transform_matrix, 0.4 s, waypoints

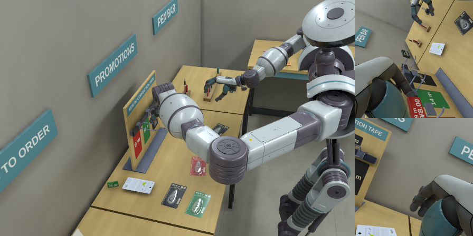R 583 -373 173, 56 11 -82, 83 -14 54, 64, tips 21 16 154, 34 100 154, 9 100 155. L 753 132 323, 53 -2 -85, 1 100 -2, 30, tips 21 -22 153, 22 -90 155, 9 -55 80. Base. Camera 247 1332 1183, 26 -79 -56, -96 -29 -4
right matrix: 0.053 0.830 0.555 0.583 0.985 -0.136 0.108 -0.373 0.165 0.541 -0.824 0.173; gripper: 0.064; thumb: 0.021 0.016 0.154; index: 0.034 0.100 0.154; middle: 0.009 0.100 0.155
left matrix: -0.848 0.007 0.529 0.753 -0.003 1.000 -0.018 0.132 -0.529 -0.016 -0.848 0.323; gripper: 0.030; thumb: 0.021 -0.022 0.153; index: 0.022 -0.090 0.155; middle: 0.009 -0.055 0.080
base: 0.000 0.000 0.000

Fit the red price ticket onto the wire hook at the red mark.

right matrix: 0.053 0.830 0.555 0.583 0.985 -0.136 0.108 -0.373 0.165 0.541 -0.825 0.173; thumb: 0.021 0.015 0.154
left matrix: -0.860 -0.020 0.510 0.755 -0.014 1.000 0.016 0.134 -0.510 0.006 -0.860 0.318; gripper: 0.015; thumb: 0.022 -0.030 0.153; index: 0.023 -0.082 0.154
